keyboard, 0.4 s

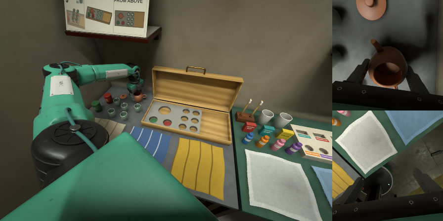R 534 323 51, 0 100 0, 73 0 -68, 110. L -207 594 720, 0 100 -1, 61 1 79, 77. Base. Head 43 46. Camera 628, 0 72 69, 100 0 0

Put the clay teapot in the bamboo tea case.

L> a1 r49 s7 x3
